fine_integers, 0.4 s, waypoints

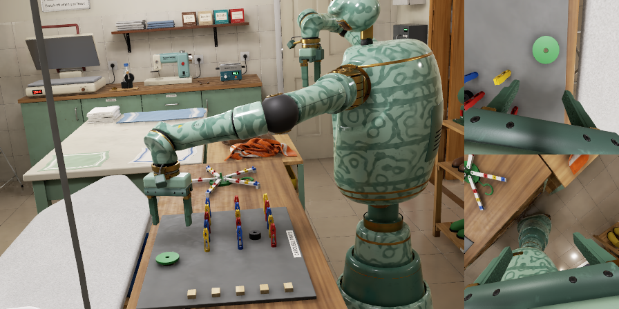R 298 -159 329, 0 0 -100, 0 -100 0, 110. L 377 643 94, -1 0 -100, 97 23 -1, 78. Base. Camera -384 1638 598, 48 -84 -27, -87 -48 -7
29837,-15898,32860,-31413,0,6,11000,37709,64349,9370,-19448,-24611,111,7839,0,0,0

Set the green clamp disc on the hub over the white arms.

29864,-15922,32847,-31419,0,8,11000,35784,70616,6658,-19407,-24590,-20,7839,-3,-2,-1
